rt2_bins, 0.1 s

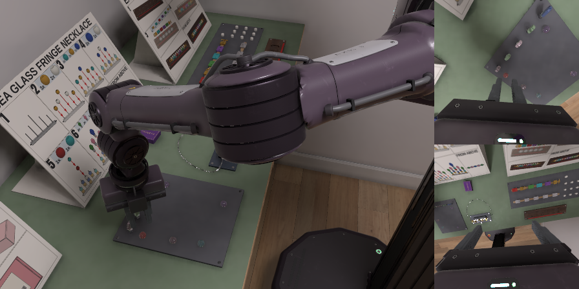R 539 -164 360, 0 0 -100, 0 -100 0, 110. L 517 356 62, -1 -1 -100, -76 -65 1, 21. Camera 206 757 724, 25 -68 -68, -94 -35 1

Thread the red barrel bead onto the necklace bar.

0 128 128 128 128 128 128 0 128 129 123 128 128 128 205
